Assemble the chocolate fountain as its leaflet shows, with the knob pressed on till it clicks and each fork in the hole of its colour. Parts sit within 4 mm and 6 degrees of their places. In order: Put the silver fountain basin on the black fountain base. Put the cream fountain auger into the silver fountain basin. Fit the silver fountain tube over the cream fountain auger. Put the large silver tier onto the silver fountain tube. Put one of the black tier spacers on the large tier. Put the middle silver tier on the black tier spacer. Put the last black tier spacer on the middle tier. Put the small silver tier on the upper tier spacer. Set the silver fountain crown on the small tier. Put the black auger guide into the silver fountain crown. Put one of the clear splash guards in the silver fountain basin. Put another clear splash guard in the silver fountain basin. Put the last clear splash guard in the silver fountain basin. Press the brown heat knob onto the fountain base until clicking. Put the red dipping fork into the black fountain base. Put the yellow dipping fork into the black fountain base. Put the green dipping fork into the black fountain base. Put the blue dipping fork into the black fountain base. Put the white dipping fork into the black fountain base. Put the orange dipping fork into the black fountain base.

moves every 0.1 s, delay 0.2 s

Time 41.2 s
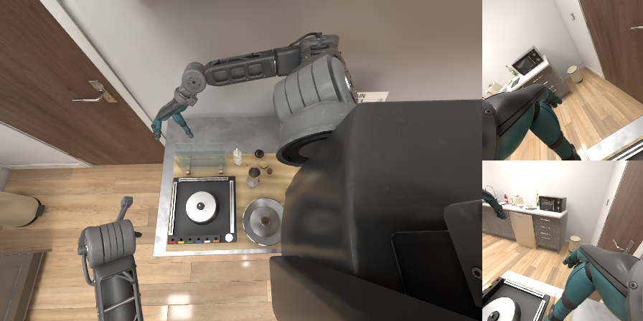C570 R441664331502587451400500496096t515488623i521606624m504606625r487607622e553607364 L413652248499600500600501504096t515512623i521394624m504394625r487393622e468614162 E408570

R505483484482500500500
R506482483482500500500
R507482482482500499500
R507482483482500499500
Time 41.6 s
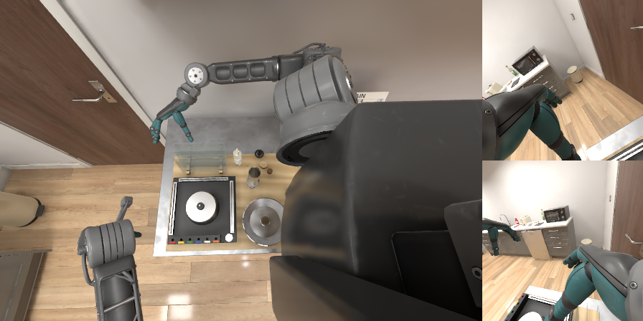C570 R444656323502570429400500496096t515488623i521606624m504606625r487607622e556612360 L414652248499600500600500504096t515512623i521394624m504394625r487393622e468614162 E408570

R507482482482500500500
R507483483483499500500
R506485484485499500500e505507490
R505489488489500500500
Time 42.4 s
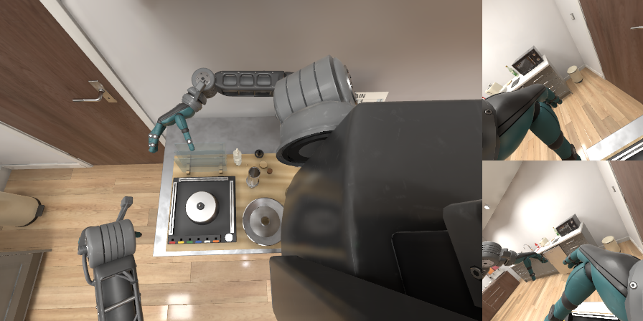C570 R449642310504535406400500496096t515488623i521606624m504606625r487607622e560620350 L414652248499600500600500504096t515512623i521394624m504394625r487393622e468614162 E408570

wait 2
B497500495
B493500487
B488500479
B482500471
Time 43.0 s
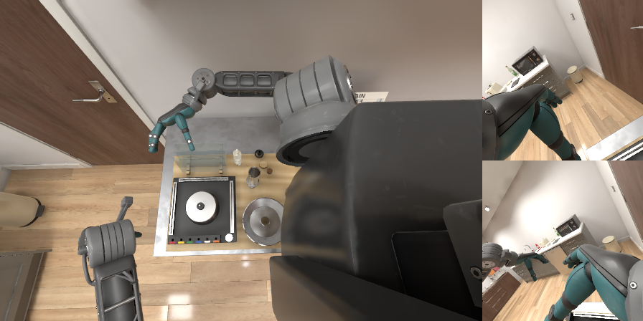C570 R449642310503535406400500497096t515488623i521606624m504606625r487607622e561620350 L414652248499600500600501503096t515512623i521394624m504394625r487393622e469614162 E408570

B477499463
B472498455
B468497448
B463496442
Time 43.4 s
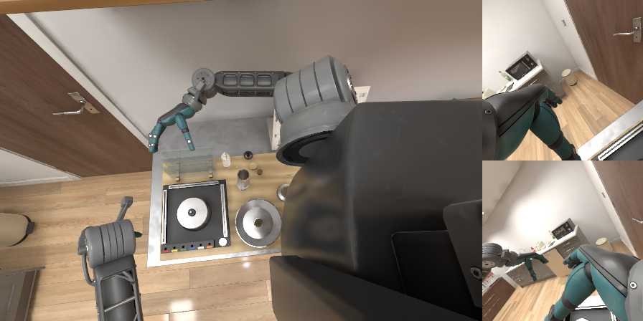C570 R450642316500535406400500500096t515488623i521606624m504606625r487607622e564619353 L413651255500600500600500500096t515512623i521394624m504394625r487393622e465614168 E408570

B459494437
B455490432
B452487427
B450484423
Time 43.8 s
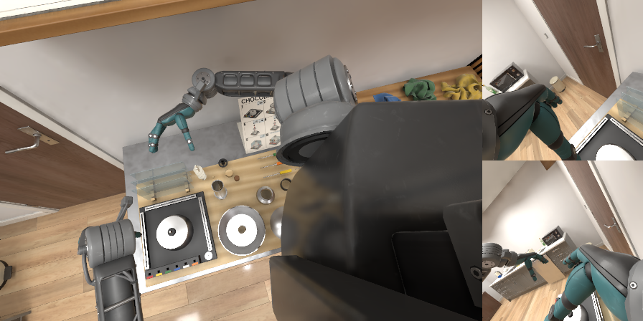C570 R452645317500535406400500500096t515488623i521606624m504606625r487607622e565622354 L415654256500600500600500501096t515512623i521394624m504394625r487393622e467617169 E408570

B449480421
R500500500 B448476419
B448472418
B450469418
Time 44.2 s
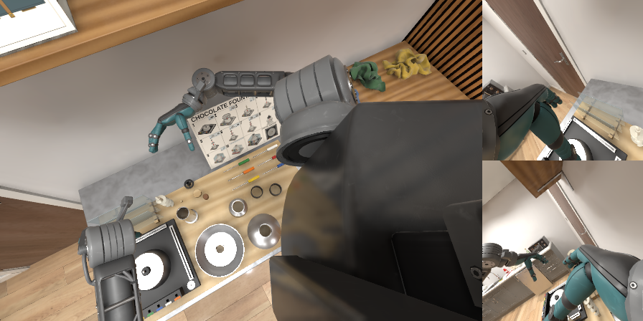C570 R450641315498535406400500502096t515488623i521606624m504606625r487607622e564618349 L412650255500600500600500498096t515512623i521394624m504394625r487393622e462613166 E408570

B453467419
B457465420
B460463423
B464463426
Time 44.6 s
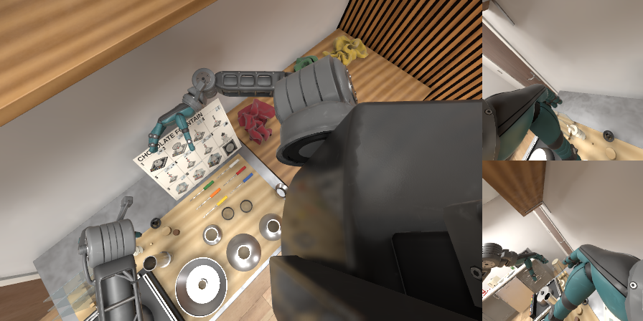C569 R453640319500535406400500500096t515488623i521606624m504606625r487607622e566618355 L415650259500600500600500500096t515512623i521394624m504394625r487393622e467612171 E408570

B469464430
B474466435
B478468441
B482471447
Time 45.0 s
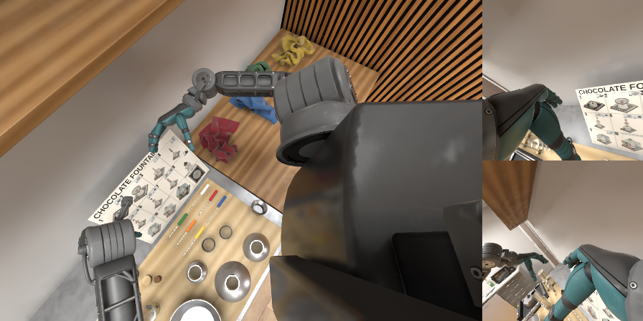C570 R451641316501535406400500499096t515488623i521606624m504606625r487607622e563619353 L414651255500600500600500501096t515512623i521394624m504394625r487393622e466613168 E408570

B486474453
B489478460
B492483468
B495487477
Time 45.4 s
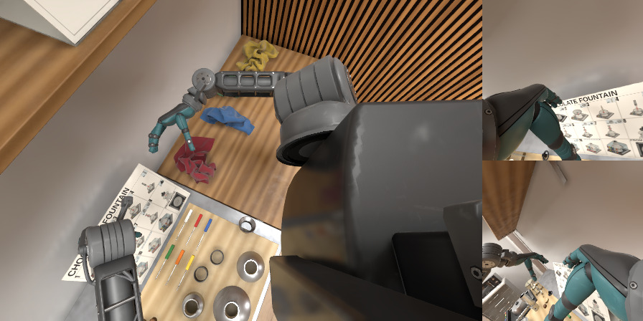C569 R448641314501535406400500499096t515488623i521606624m504606625r487607622e561619352 L411651253500600500600500501096t515512623i521394624m504394625r487393622e464613166 E408570

B497492485
B498496493
hold
hold
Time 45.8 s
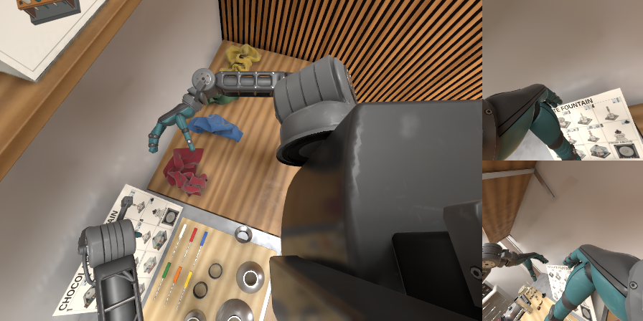C570 R450643312501535406400500499096t515488623i521606624m504606625r487607622e563621350 L413652251499600500600501502096t515512623i521394624m504394625r487393622e466615163 E408570

hold
hold
hold
E510500
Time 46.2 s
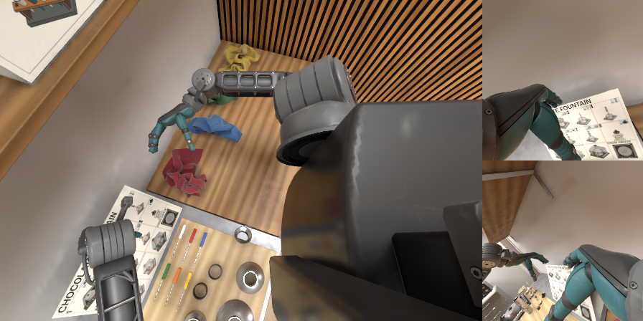C570 R449643311502535406400500498096t515488623i521606624m504606625r487607622e561621349 L413652249499600500600501502096t515512623i521394624m504394625r487393622e466615162 E408570

E531500
E560499
E591498
E618498
E640498
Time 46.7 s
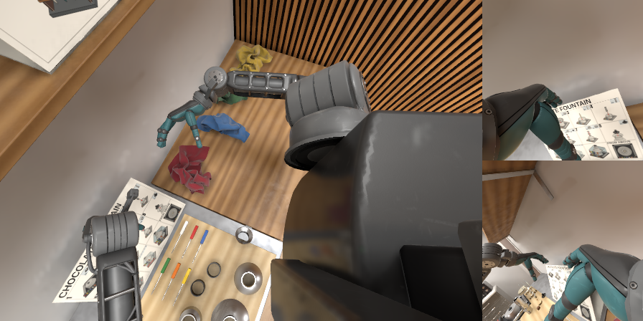C570 R454643314495535406400500505096t515488623i521606624m504606625r487607622e569621345 L414652255499600500600501495096t515512623i521394624m504394625r487393622e461615165 E415570

E654498
E661498
E659497
E649497
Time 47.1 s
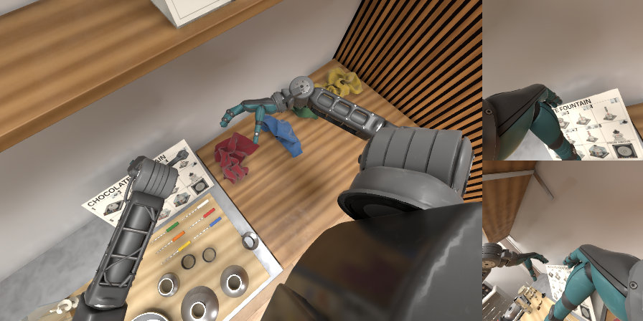C569 R502641328451535420415500552096t515488623i521606624m504606625r487607622e617619299 L438651296500600501585501448096t515512623i521394624m504394625r487393622e436613194 E452569

E631498
E606499
E576499
hold
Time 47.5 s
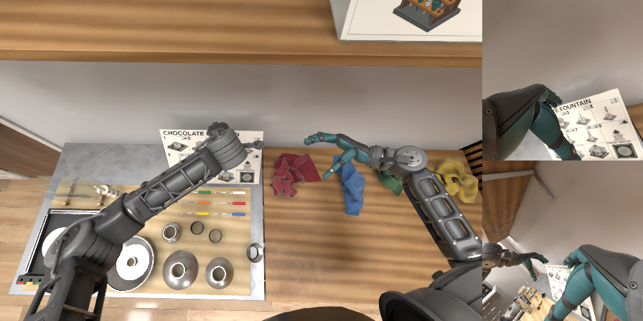C569 R556642307411535469467500595096t515488623i521606624m504606625r487607622e627620212 L487652322500600501533501405096t515512623i521394624m504394625r487393622e420614245 E485568

hold
hold
hold
hold
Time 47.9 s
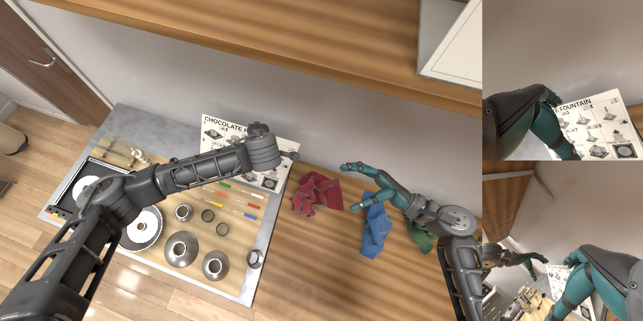C569 R580645283406535498498500600096t515488623i521606624m504606625r487607622e619623171 L518655319500600501502501400096t515512623i521394624m504394625r487393622e432617266 E500568

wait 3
Lr500502501
Li501500500m501500500r500525500
Li502500500m502500500r501555484
Lr502560458
Li502500500r503540445
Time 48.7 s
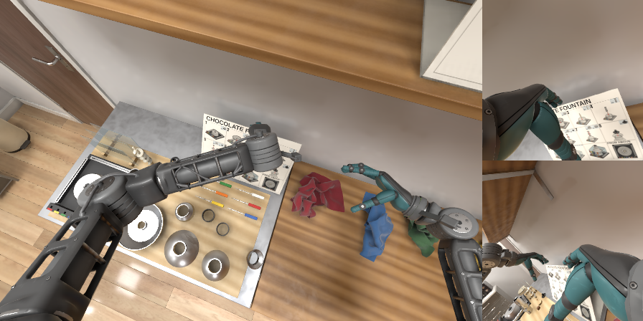C569 R580645282406535499499500600096t515488623i521606624m504606625r487607622e618623169 L519655319500600501501501400096t515512623i522395624m504394625r487408623e432617267 E500568

Lr502513463
Lr501502483
Lr500500495
L499501500t500494501i500509501m500507500
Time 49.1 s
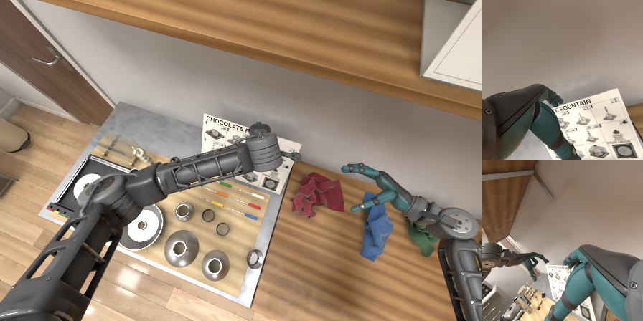C569 R580645282406535499499500600096t515488623i521606624m504606625r487607622e618623169 L519655319500600501501501400096t515512623i524395624m506394625r490459569e432617267 E500568

L494504498t500488501i500515501m500512500
L488508496t500488501i500514501m500512500
L479514492t500487500i500511500m500512500
L471520490500501500500t500489500i500504500m500511500
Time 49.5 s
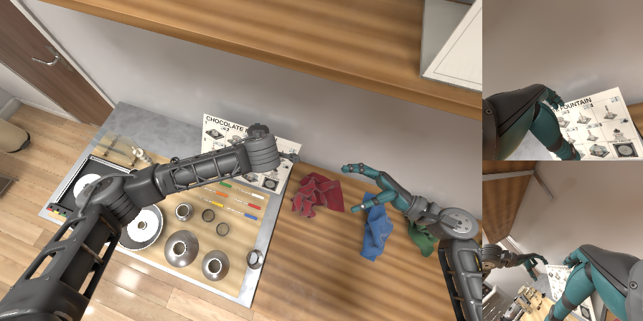C569 R581645282406535499499500600096t515488623i521606624m504606625r487607622e618623169 L518656319500600501501501400084t515504624i524406626m506402625r490460566e431617266 E500568

L463525487t500494500i500503500m500505500
L458528484500501500500t500496500i500503500m500505500e458504480
L456529483500501500500t500493500i500504500r500500499
L455528483t500499500i500499500m501500500r500501500
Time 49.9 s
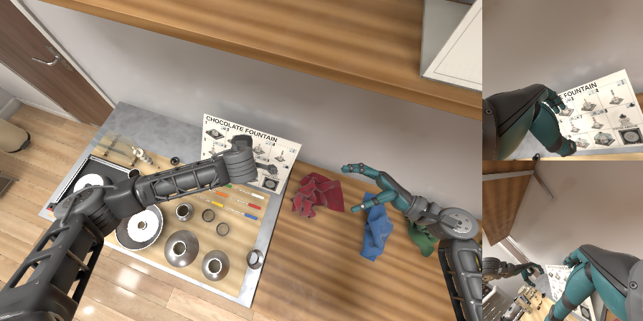C569 R581645282406535499499500600096t515488623i521606624m504606625r487607622e618623169 L504665314500600501500501400064t515493624i524413626m506413625r490460566e419621260 E500568

L456528483500501500500t500491500i500503500m500504500r500500499
L456529483t500502500i500500499m500501500r500500501
L456528483499501500500i500501500m500501500e464491474
L456528483499501500500i500499500e466488475
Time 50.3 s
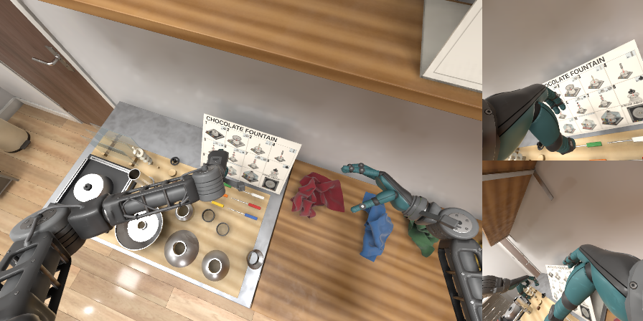C569 R579642283406535501501500600096t515488623i521606624m504606625r487607622e615619169 L484674308500600501497501400056t515487624i524416626m506416625r490460565e399618252 E500568

L455527483500501500500m500499500e469488473
L455527481500501500500e471487472
L455526481500501500500e474485473
L455525481e476484475
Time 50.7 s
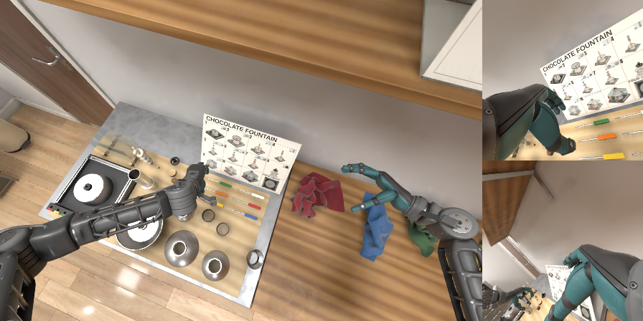C568 R579642283406535501501500600096t515488623i521606624m504606625r487607622e615619169 L462688300500600500495500400060t515490624i524416625m506416625r490460566e381612238 E500568

L455524479500501500500
L455523478
L455523478500501500500
L455523478
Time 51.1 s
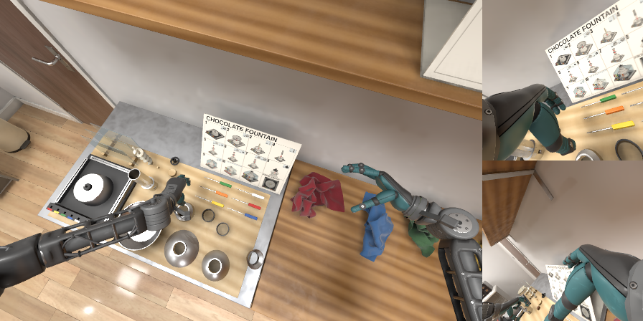C569 R579641283406535501501500600096t515488623i521606624m504606625r487607622e615619169 L444697292500600501494501400060t515490624i524416625m506416625r490460566e373606230 E500568

L454522478500501500500
L454522478
L455522478
L455523478500501500500
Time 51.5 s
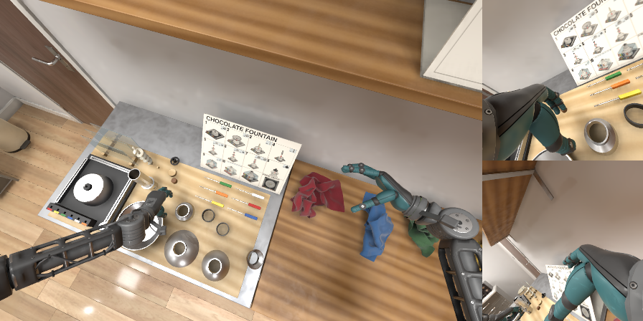C569 R579641283406535501501500600096t515488623i521606624m504606625r487607622e615619169 L424707283500600501492501400060t515490624i524416625m506416625r490460566e366599220 E500568

L455523478e496492490
L456522479500501500500
L461520482
L468517484
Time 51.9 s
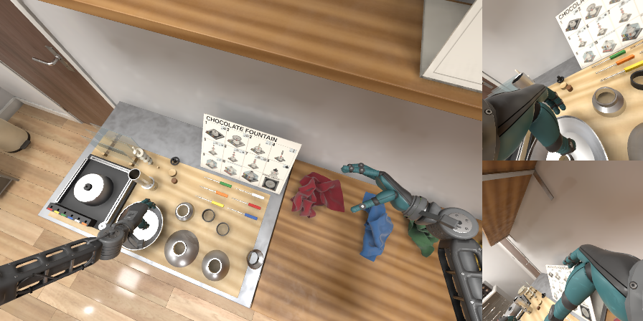C569 R580645282406535499499500600096t515488623i521606624m504606625r487607622e618623169 L406721270500600501493501400060t515490624i524416625m506416625r490460566e366599210 E500568

L478512489
L486508493
hold
L498501499
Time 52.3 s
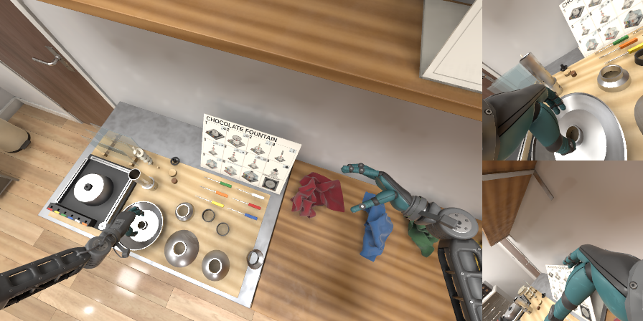C569 R580645282406535499499500600096t515488623i521606624m504606625r487607622e618623169 L394727264500600501492501400060t515490624i524416625m506416625r490460566e366599206 E500568

L500500500500501500500
hold
hold
hold
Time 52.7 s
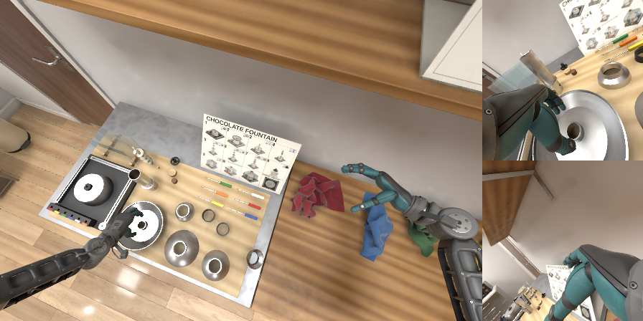C569 R580645282406535499499500600096t515488623i521606624m504606625r487607622e618623169 L393728263500600501491501400060t515490624i524416625m506416625r490460566e366600205 E500568

hold
L500504500
L500509500
L500514500500499500500
L499518500
L499518500
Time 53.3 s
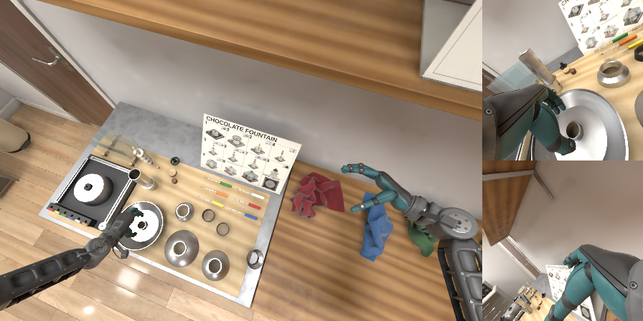C569 R580645282406535499499500600096t515488623i521606624m504606625r487607622e618623169 L393730263500600501491501400060t515490624i524416625m506416625r490460566e367601205 E500568

L500517500
L500514500
L500511500
L500506500
